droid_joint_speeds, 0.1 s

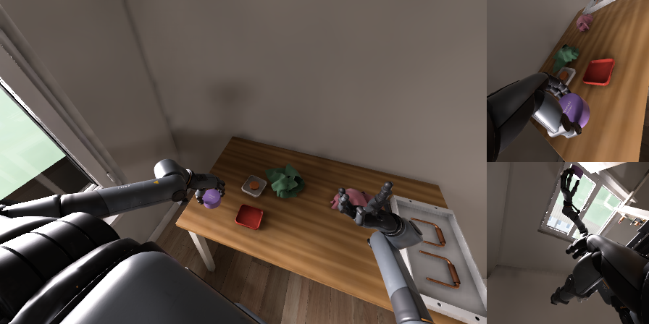R joints 23 15 -19 54 -36 108 -86, 510 -84 324, 0 36 93, -54 79 -30, 88, tips 17 -5 124, 28 99 125, 6 99 125, -13 40 66. L joints -31 69 -6 125 55 -33 -2, 399 357 93, 1 0 -100, -88 47 -1, 64, tips 16 -6 124, 27 -86 125, 6 -88 125, -16 -81 121. Torso joints 764. Camera 118 42 719, 59 35 -73, 52 -86 0

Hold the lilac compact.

[-0.01, 0.00, 0.00, 0.01, 0.00, 0.00, 0.00, 0.08, 0.000, 0.000, 0.000, 0.000, 0.000, 0.000, 0.000, 0.000, 0.000, 0.000, 0.000, 0.000, 0.12, 0.67, 0.36, 0.21, 1.52, 0.01, -1.26, 0.49, 0.000, 0.000, 0.000, 0.000, 0.000, 0.000, 0.000, 0.000, 0.000, 0.000, 0.000, 0.000, 0.002]
